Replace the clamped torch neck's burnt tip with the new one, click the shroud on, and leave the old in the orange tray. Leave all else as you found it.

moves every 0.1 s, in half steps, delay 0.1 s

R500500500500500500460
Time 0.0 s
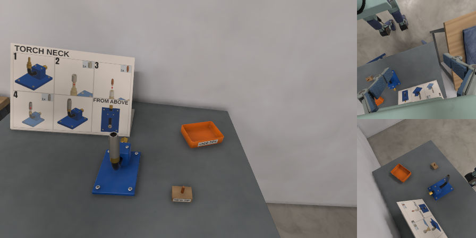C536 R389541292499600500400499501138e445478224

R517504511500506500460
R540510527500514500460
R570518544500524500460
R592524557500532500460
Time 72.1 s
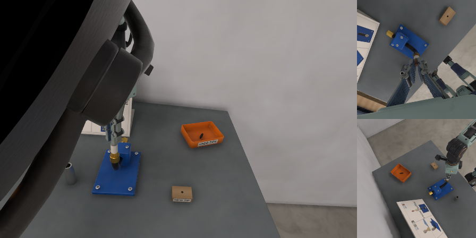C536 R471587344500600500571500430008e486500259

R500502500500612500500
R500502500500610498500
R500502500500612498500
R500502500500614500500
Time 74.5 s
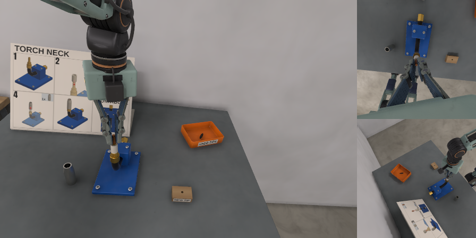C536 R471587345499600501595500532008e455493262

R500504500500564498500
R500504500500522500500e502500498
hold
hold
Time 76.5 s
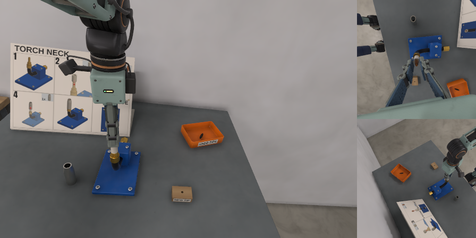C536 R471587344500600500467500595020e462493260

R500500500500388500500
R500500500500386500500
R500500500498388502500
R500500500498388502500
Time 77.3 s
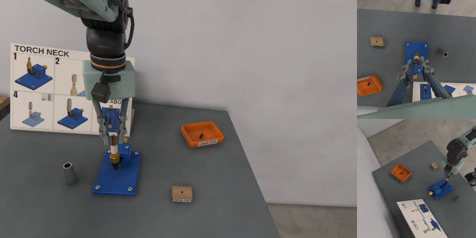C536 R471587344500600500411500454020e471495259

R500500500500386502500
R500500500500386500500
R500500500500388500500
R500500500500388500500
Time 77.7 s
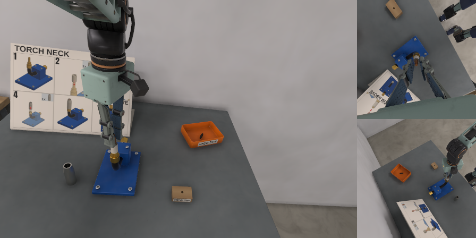C536 R471587344500600500478500402020e478496259

R500500500500388500500
R500502500500388500500
R500500500500388500500e534520501
R500500500500388500500
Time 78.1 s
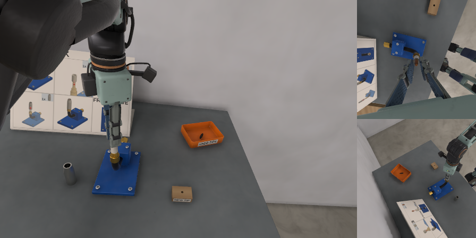C536 R471587344500600500560500420020e483498259

R500500500500388500500
R498500500498388500500
R500500500498396500500
R502500500500434502500
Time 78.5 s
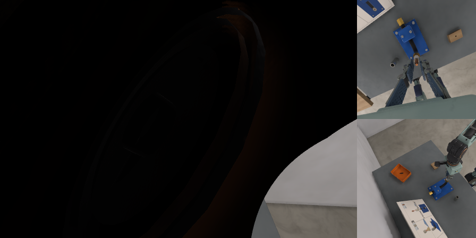C536 R471587344500600500600500492020e490503259

R500500500
R498500500500498500500
hold
R500500500500500500480
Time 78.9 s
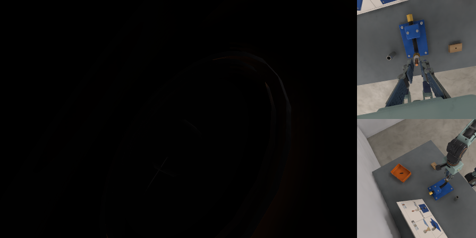C536 R471587344500600500599500512020e493504260

hold
hold
hold
hold
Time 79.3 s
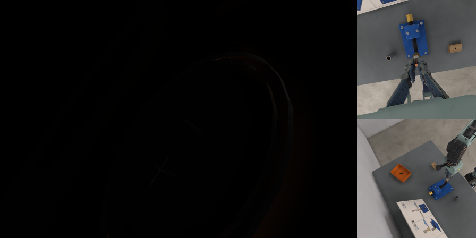C536 R471587344500600500599500512009e493504260

hold
R500500500500508500500
R500500500500550500500
R500500500500594500500
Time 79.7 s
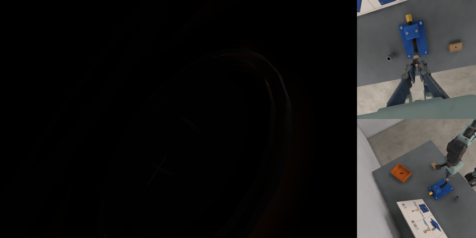C536 R471587344500600500600500504008e492504260

R500500500500610500500
R500500500500614498500e474484500
R500500500500614498500
R500500500500614500500
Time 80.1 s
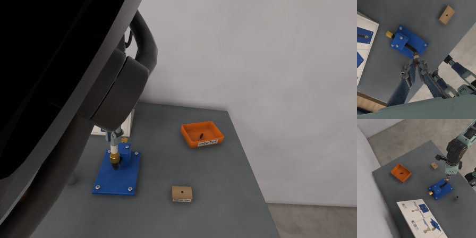C536 R471587344500600500569500428008e487500259

R500502500500614500500
R500502500500616498500
R500502500500616498500
R500502500500616500500
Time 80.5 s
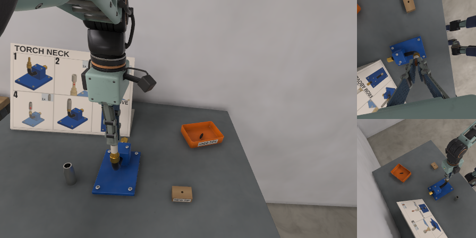C536 R471587344500600500489500401008e480497259

R500502500500614500500
R500502500498616500500
R500502500500616500500
R500502500500614498500e482494501
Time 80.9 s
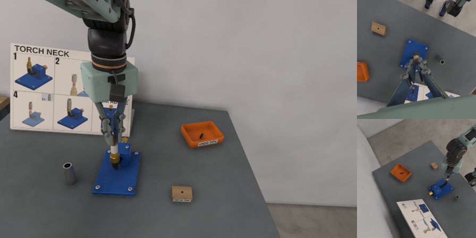C536 R471587345499600500416500446008e474495259

R500502500500616498500
R500502500500614500500
R500502500500614500500
R500502500500616500500
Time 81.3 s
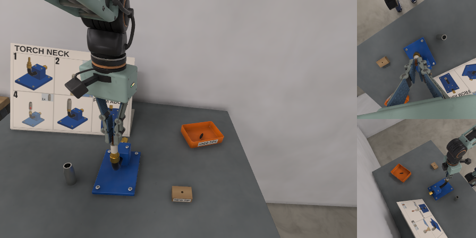C536 R471587345500600500405500530008e469494260

R500502500500614498500
R500502500500616498500
R500502500500616500500
R500502500500614500500
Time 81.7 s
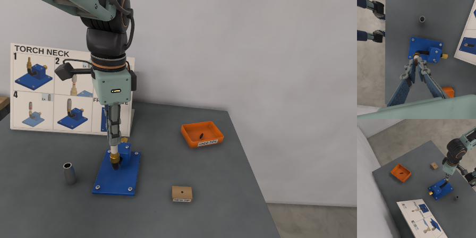C536 R471587345500600500463500593008e463493260

R500502500500614498500
R500502500500614498500e483500503
R500502500500614500500
R500502500500616500500
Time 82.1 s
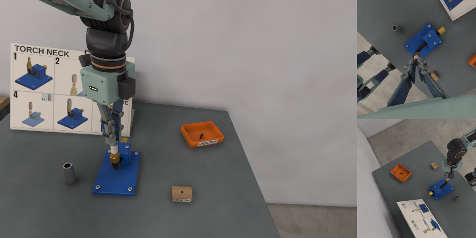C536 R471587345500600500547500588008e459493261

R500502500500616498500
R500502500500612498500
R500502500500584500500
R500502500500552500500
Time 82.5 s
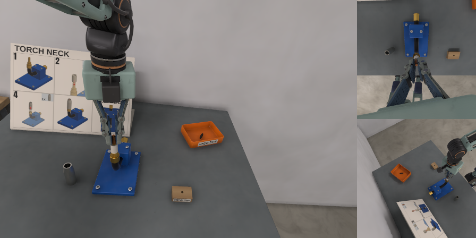C536 R471587345500600500597500524009e454493262

R500502500500538500500
R500502500500536500500
R500502500498536500500e483504505
R500504500498538500500e453510513
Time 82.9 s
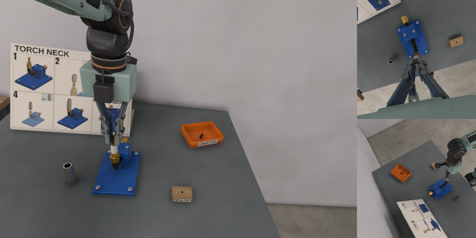C536 R471587345499600500600501493009e452493262

R500502500500526498500e449512512
R500502500500510498500
hold
hold
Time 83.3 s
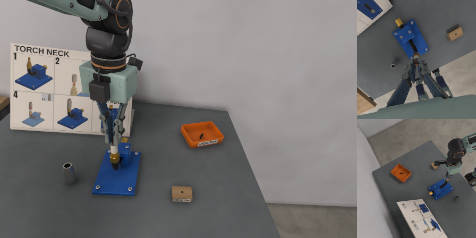C536 R471587345500600500598500479008e445495264

R500500500
R500496500
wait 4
R500494500
R500492500
hold
hold
R500492500500500500514
hold
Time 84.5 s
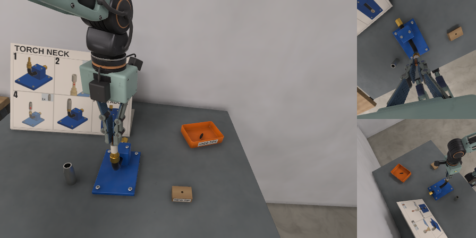C536 R471587345500600500598500479008e445495264

R500494500
hold
R500496500500500500527
R500480500
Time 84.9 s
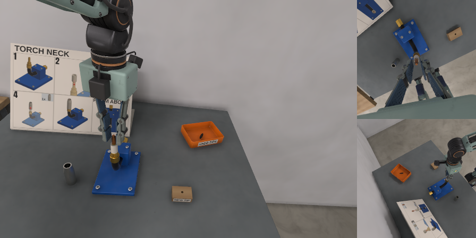C536 R471586345500600500598500479023e445495264

R494466499500494500500
R484460499500484500500
R466464499500464500500
R444474497498442500500
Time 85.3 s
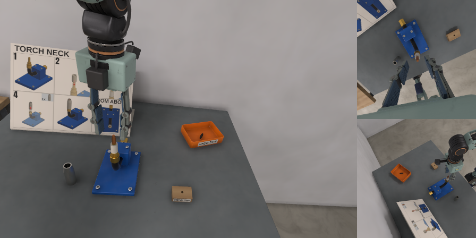C536 R469580345500600500599500484050e445493262

R428494496498426500500
R420518495500420500500
R422544494500422500500
R426570496500432500500
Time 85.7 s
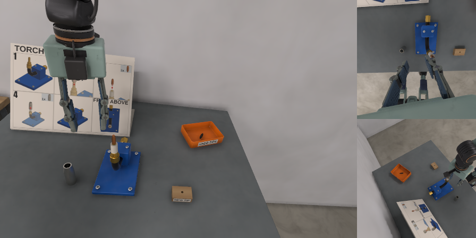C536 R455578344500600500593500536050e442491258

R438588498500444502500
R450594496500456502500
R468584497500472500500
R484568497500486500500
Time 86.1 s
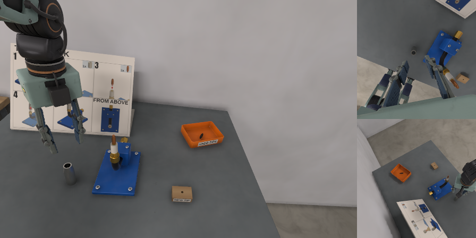C536 R441596343500600500569500573050e439494261

R494544499
R500518500
R500502500502500502500
hold
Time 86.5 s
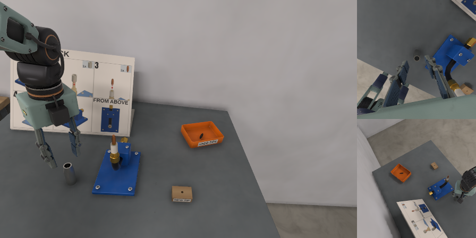C536 R439606343500600500564500577050e438497265

R500500500500500500500
R500500500
hold
R502502500
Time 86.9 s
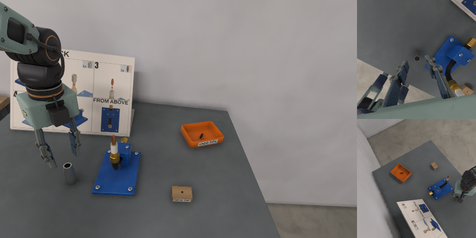C536 R438607343500600500563500577050e438496264

hold
R500502500
hold
hold
R500516500
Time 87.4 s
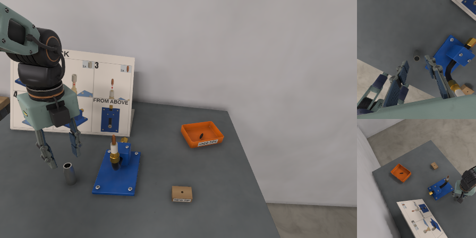C536 R439607343500600500564500577050e438497265

R500532500
R500550500
R502562500
R502562500
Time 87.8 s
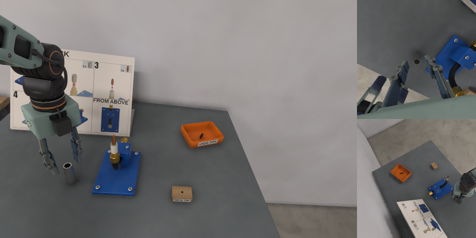C536 R439615343500600500564500577050e437499267

R500554500
R498538500
R498524500
R500510500
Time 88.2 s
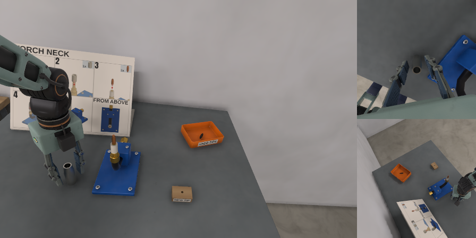C536 R439626343500600500564500577050e437503272

hold
hold
R500500500500500500460
R500500500500500500460
R500500500500500500460
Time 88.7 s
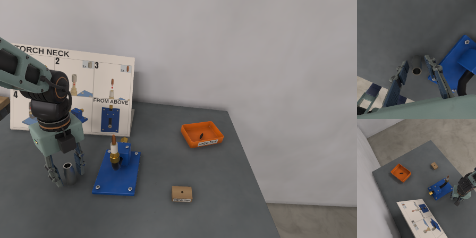C536 R439627343500600500564500577047e437504273

R500500500500500500464
hold
hold
hold
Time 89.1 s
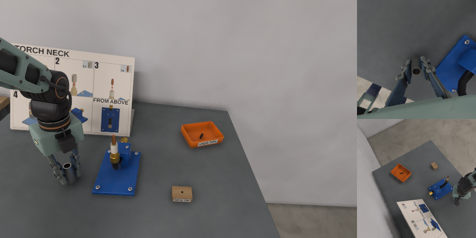C536 R439627343500600500564500577026e437504273

hold
R500478500
R500454500
R504428501
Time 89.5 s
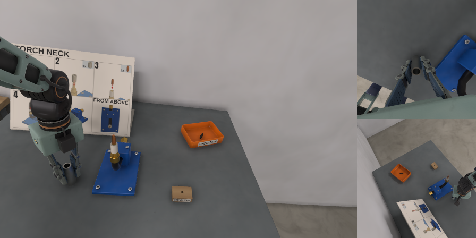C536 R439625343500600500564500577025e437503272

R510412502
R520400501
R530394503
R536392504
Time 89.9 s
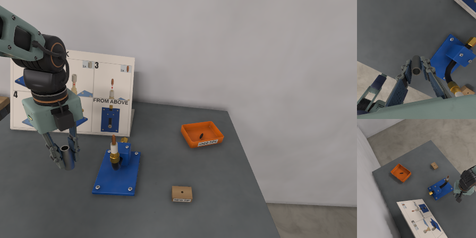C536 R441606343500600500564500577025e438496265

R538394502
R542402503
R546410503
R550436504
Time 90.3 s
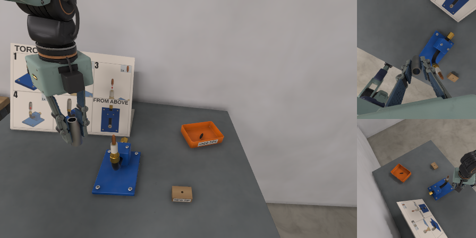C536 R450583343500600500563500577025e443491258

R558460505
R562488504
R564506504
R554510503
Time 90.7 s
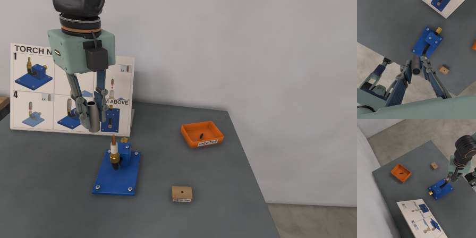C536 R462573344500600500563500577025e447491259

R538508502
R520504501
hold
hold
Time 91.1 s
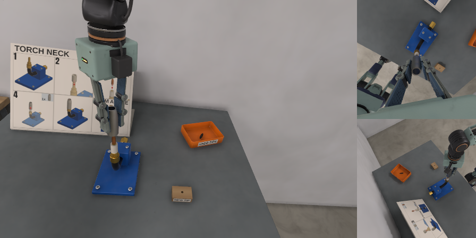C536 R471575345500600500563500577025e450492261

hold
R500508500
R500520500
R500528500
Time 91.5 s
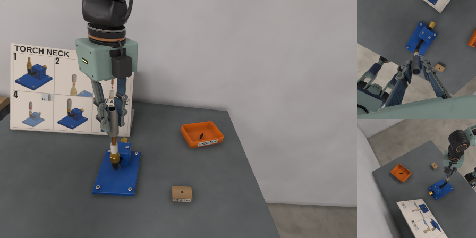C536 R471576345500600500563500577025e450492261

R500532500
R500530500
R500526500
R500518500
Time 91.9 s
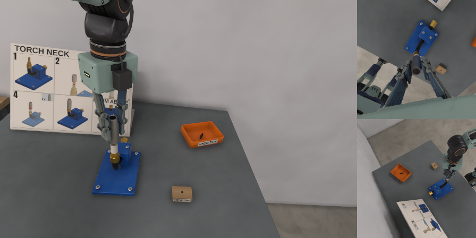C536 R471583345500600500564500577025e450493262

R500512500
R500510500
hold
R500510500
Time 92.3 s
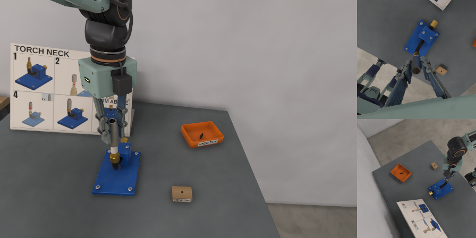C536 R471584345500600500564500577026e450494262

hold
hold
R502504498
R502500498500500500500
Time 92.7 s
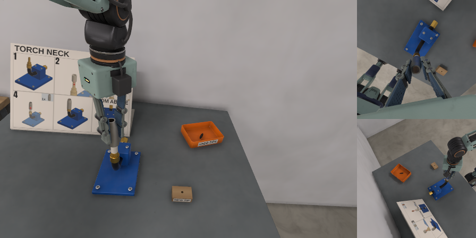C536 R471585345500600500564500577025e450494262

R502498498502500502500
R502494498505500505500
R502492498505500505500
R502494498505500505500
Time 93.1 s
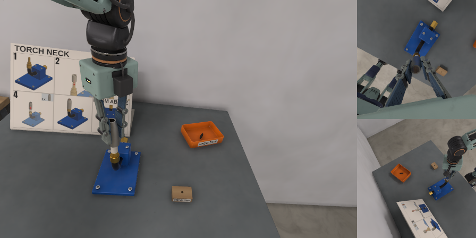C536 R471584345498600502563500577025e450493261

hold
R500498500500500502500
R500500500
hold
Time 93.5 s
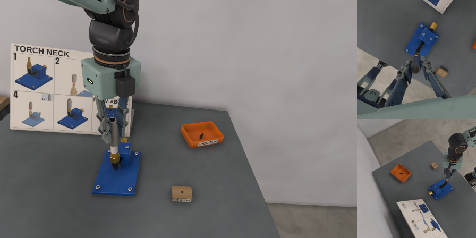C536 R471584345496600504563500577025e451492260

hold
hold
R500498500502500500500
R500500500502500502500
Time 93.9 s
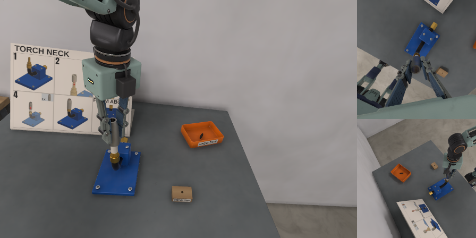C536 R471584345495600504563500577025e451492260

R500500498502500502500
R500502500502500502500
R500504500502500502500
R500506498
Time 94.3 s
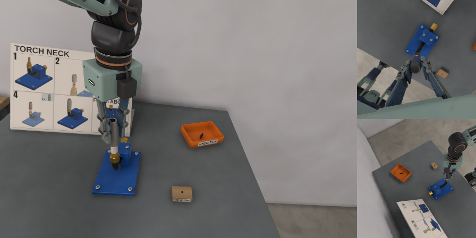C536 R471584345494600505563500577025e452492259

R500506498
R500504500
R500504500
hold
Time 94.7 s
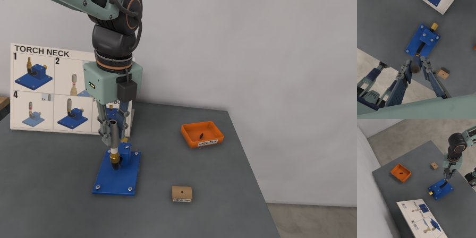C536 R471585344493600505563500577025e452492260

hold
hold
R500506500
R500514500
R500520500
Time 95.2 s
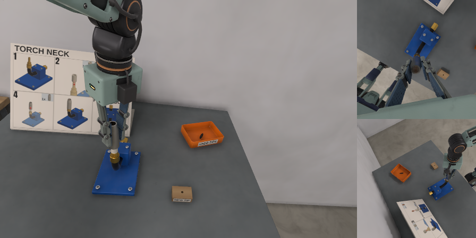C536 R471587344493600505563500577025e452492260

R500522500
R500522500
R500522500
R500520500
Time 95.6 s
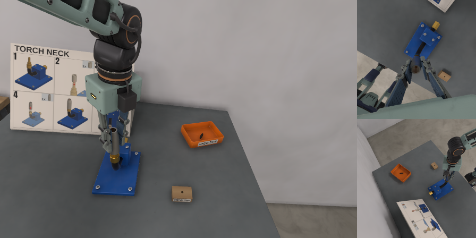C536 R471592344493600505563500577025e452493261

R500518500
R500514500
R500512500
R498512500
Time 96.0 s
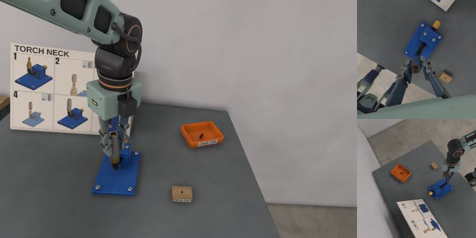C536 R471595344493600506564500577025e452494262

hold
R498508500
R498502500
R498498500
R498494500
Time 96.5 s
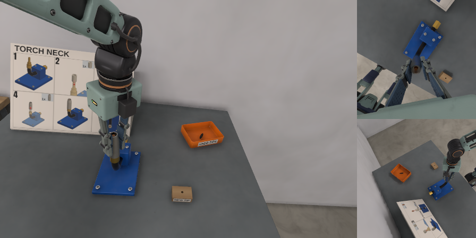C536 R471595344493600506564500577025e452494262

hold
hold
R500494500500500500525
hold
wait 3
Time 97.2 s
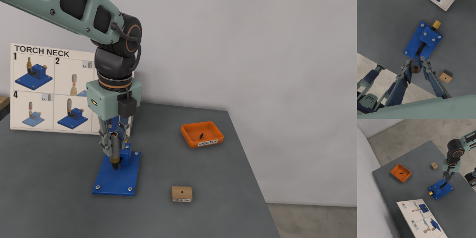C536 R471594344493600506564500577026e452493262

hold
hold
hold
R500492500
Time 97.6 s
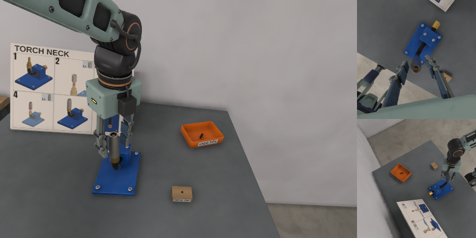C536 R471594345493600506564500577050e452493262

R500476500
R500458500
R500442500
R499434494
